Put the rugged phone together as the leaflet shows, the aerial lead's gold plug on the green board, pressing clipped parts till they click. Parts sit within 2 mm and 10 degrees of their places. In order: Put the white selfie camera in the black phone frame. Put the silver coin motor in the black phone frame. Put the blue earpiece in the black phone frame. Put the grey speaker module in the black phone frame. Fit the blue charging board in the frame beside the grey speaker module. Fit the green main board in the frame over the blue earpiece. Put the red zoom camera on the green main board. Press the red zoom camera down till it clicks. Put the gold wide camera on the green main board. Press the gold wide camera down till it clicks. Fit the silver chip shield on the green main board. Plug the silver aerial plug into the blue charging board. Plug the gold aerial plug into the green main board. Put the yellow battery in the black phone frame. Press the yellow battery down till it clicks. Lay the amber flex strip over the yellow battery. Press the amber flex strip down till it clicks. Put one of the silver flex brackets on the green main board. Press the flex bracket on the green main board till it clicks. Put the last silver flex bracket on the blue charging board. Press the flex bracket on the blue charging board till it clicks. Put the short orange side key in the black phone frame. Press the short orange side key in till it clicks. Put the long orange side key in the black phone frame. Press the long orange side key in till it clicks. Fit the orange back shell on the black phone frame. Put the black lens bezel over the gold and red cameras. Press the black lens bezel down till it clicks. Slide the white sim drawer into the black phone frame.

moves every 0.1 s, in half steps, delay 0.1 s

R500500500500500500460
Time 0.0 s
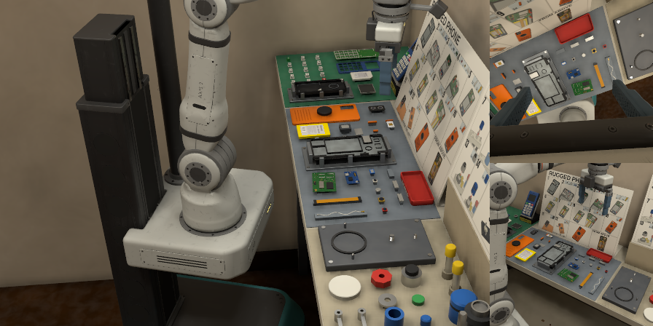C533 R560672580500600500475500403110e474635608

R498514501500498500460
R496536501500494500460
R494566499500488500460
R492592498500484500460
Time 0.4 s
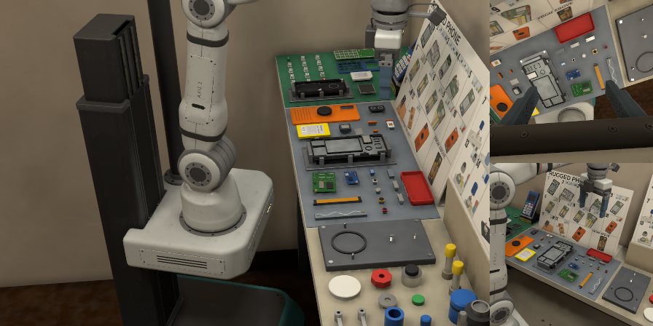C533 R559677580500600500478500402087e472635608

R490606499500482500460
R490610499500482500460
R492612498500482500460
R492612498500482500462
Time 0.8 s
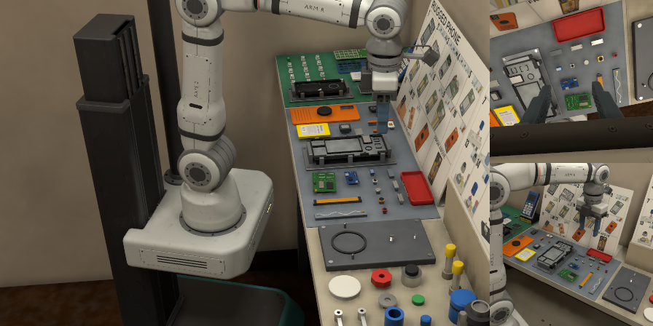C533 R557703580499600500493500400046e469635609

R490606499499482498500
R491596501500484500500
R493576500500488500500
R497552499
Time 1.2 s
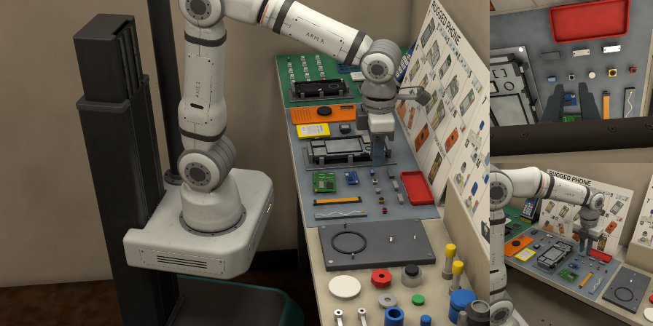C533 R555724580499600500505500400017e472635608

R497528499500496500500
R500510500500498500500
hold
hold
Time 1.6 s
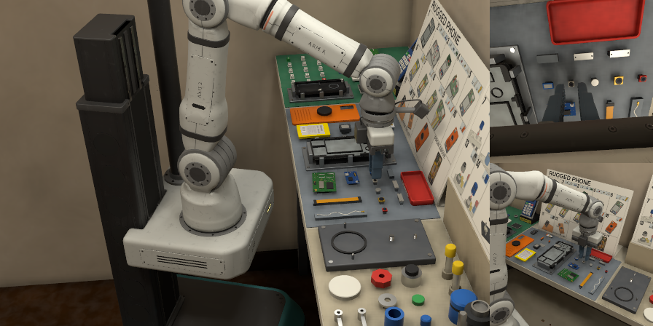C533 R555727580500600500506500400017e473635608

hold
R500510500
R500520500500502500500
R500522500
R500516500
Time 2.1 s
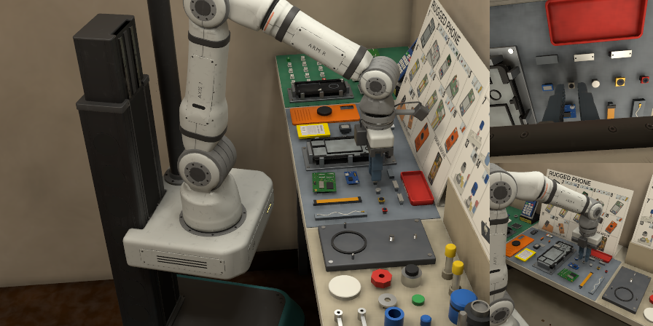C533 R555730580499600500505500400017e474635608

R500510500
hold
hold
hold
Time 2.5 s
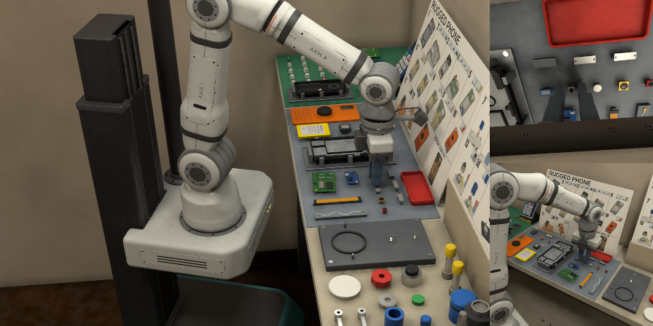C533 R555732580500600500505500400017e475636607

hold
R500498500500500500490
hold
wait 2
R500496500
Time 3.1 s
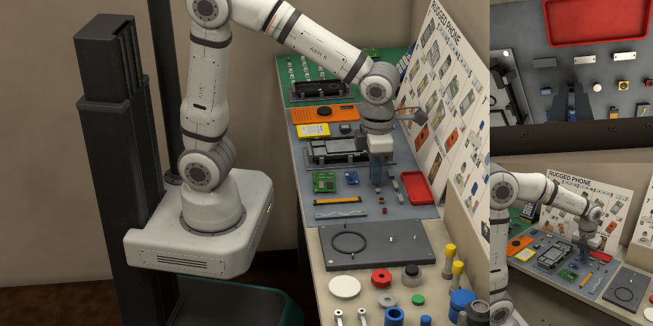C533 R555732580500600500505500400008e474635607

R500490500500500500497
R502480506
R502470518
R506466542
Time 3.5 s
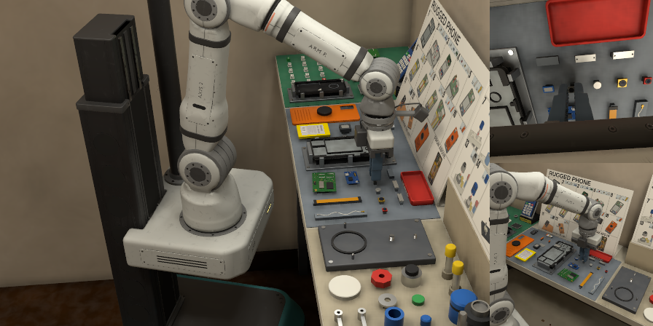C533 R555728581500600500505500400008e473635608

R510468570
R513478589
R514486598
R515494596502498499500
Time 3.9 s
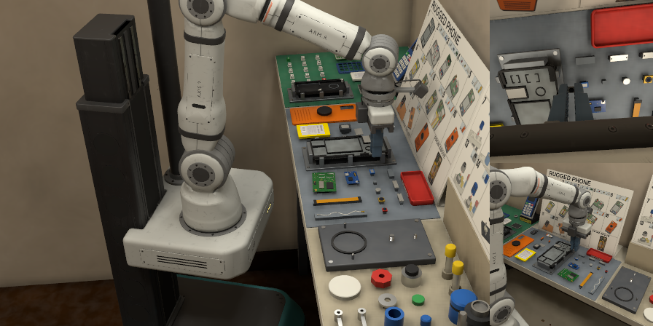C533 R558723599500600500505500400008e470635611

R514502584
R510510563
R506514539
R503512519
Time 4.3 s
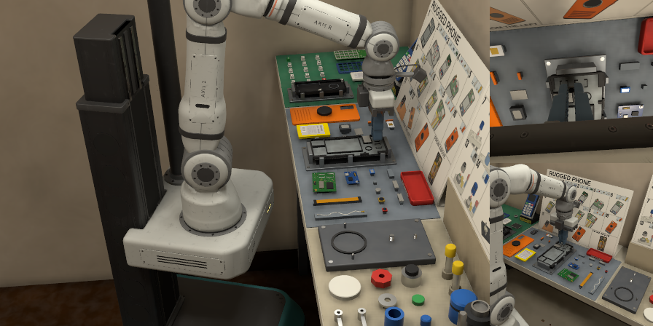C533 R560724613500600500506500400008e472635612

hold
hold
hold
hold
hold
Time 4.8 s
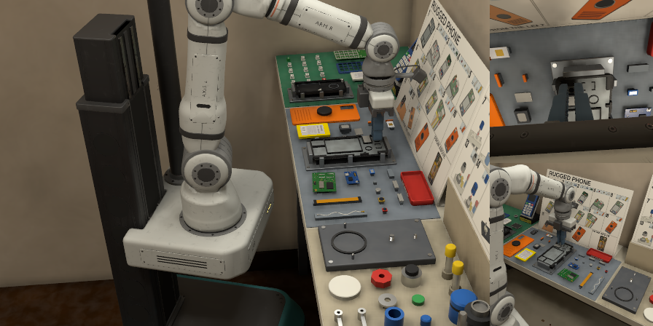C533 R560725613500600500506500400008e472635612

R500504500507500500500
R501506502514500500500
R500506500513500501500
R500504500
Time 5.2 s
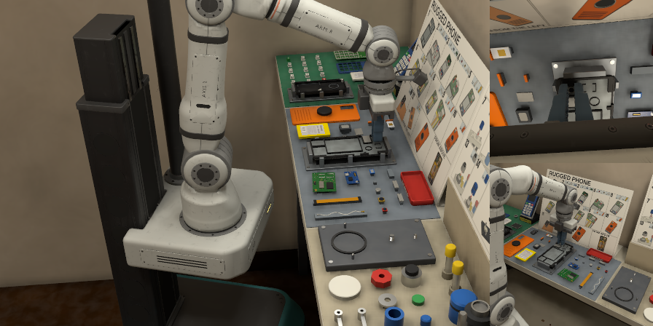C533 R560726614500600508506508400008e473635611

R500504500
hold
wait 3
R500500500500500500505
hold
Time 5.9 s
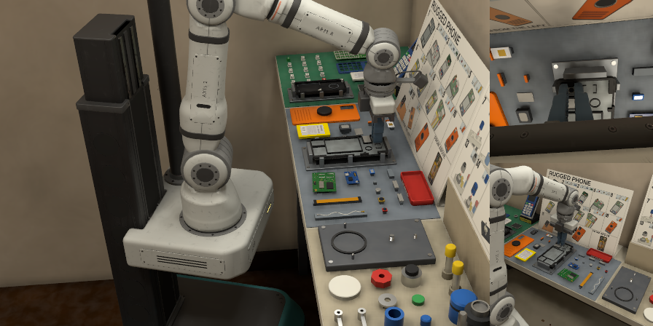C533 R560727614499600508506508400008e473635611

hold
hold
R499496498
R499486498
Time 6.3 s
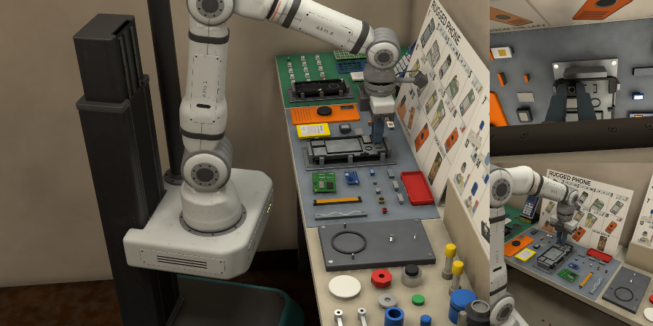C533 R560726614499600508506508400013e473635611

R497480485497500499500
R497482459
R494488430497500499500
R491492406496500501500
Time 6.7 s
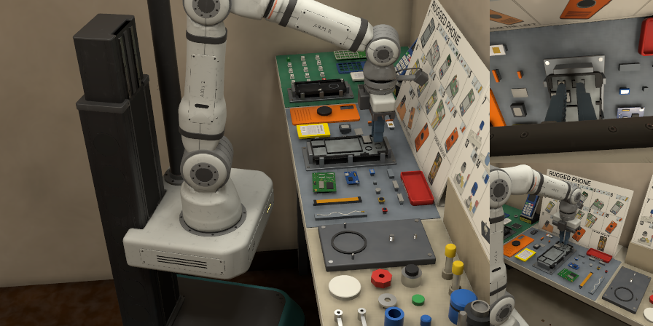C533 R560723608500600507506507400013e472635611

R489498392493500500500
R489502388493500500500
R489508392493500500500
R490514401
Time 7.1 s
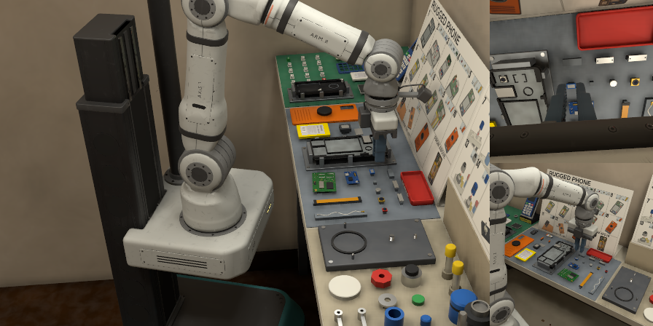C533 R557723582500600503506503400013e473635608

R494518425496500501500
R496522454496500501500
R499520479
hold
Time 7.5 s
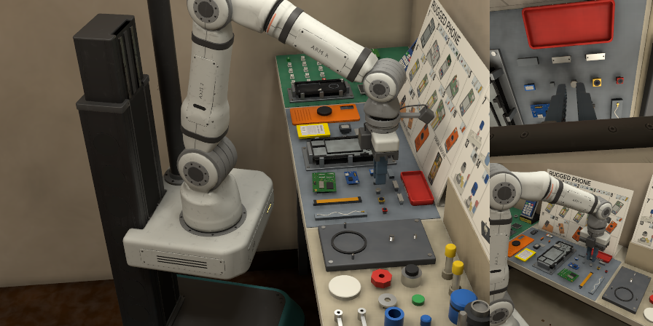C533 R556727571500600501506501400013e476636606

hold
hold
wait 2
R500504500500500500507
R499510498
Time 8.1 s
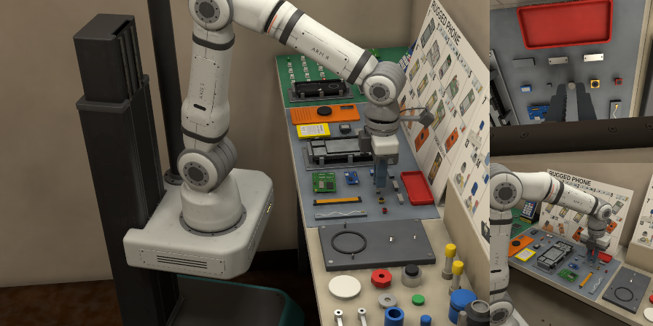C533 R556728571500600500506500400013e476636606

R499514498
R500514500
R500514500
R500512500
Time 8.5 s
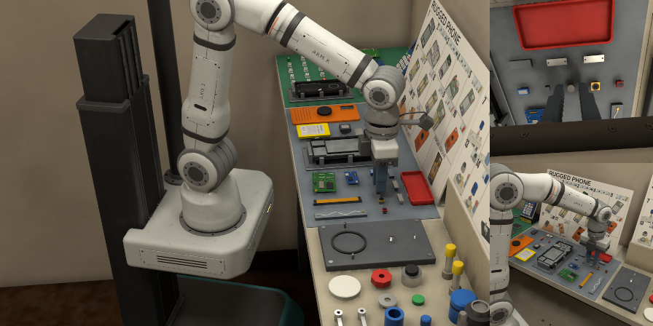C533 R556730571500600500506500400020e477636605

hold
R500502500
hold
hold
hold
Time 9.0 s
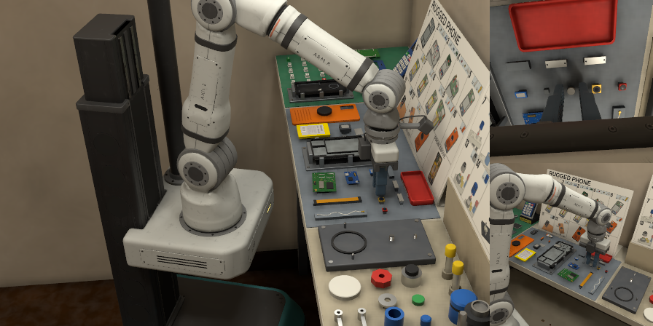C533 R556732571500600500506500400020e478636605

R500500500500500500489
hold
hold
hold
R500498500500500500497
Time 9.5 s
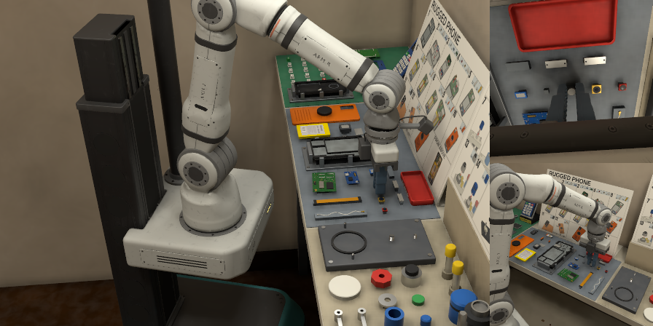C533 R556732571500600500506500400011e478636605

hold
R500496500500500500497
R500490500
R500480507
R499468520
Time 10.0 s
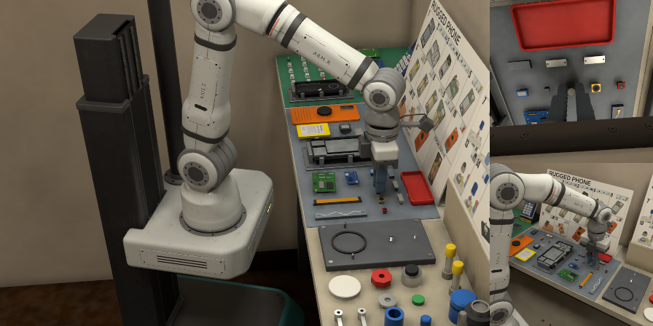C533 R556730571500600500506500400011e477636605

R497466543
R498470570
R498478592500500500500
R496486600
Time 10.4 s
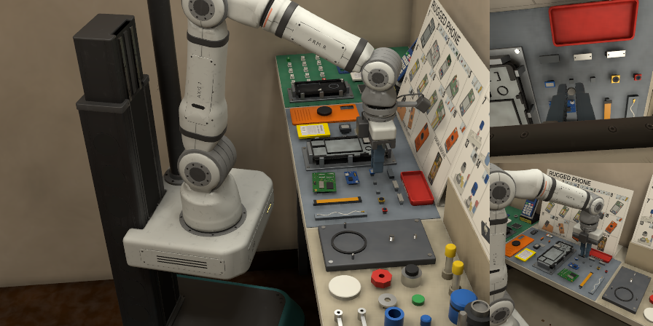C533 R556723585500600500506500400011e471635609

R496496596
R498502585
R498508563
R499514539
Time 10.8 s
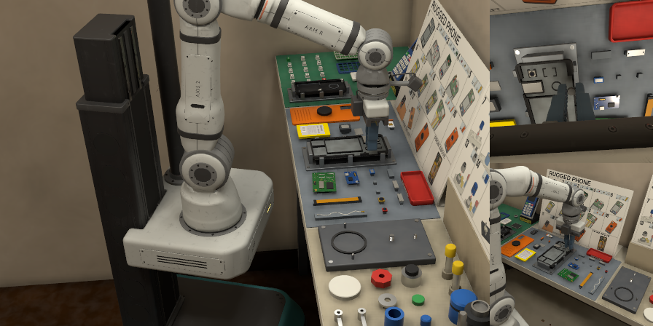C533 R555723603500600499506499400011e467635611

R500514519
hold
R499500503
hold
hold
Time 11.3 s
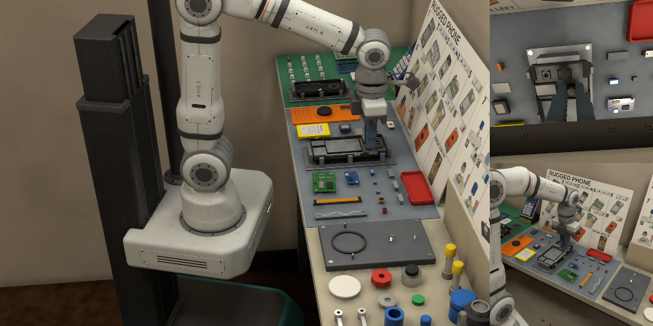C533 R555725605500600500506500400011e468635611

hold
R500504500
R500510500
R500510500
R500506500
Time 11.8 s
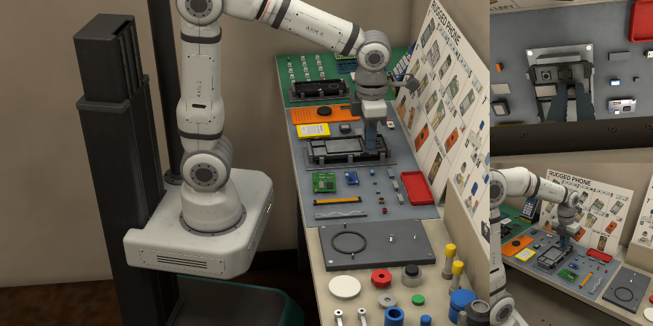C533 R555727605500600500506500400011e468635611

R500504500
hold
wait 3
R502502499500500500504
hold
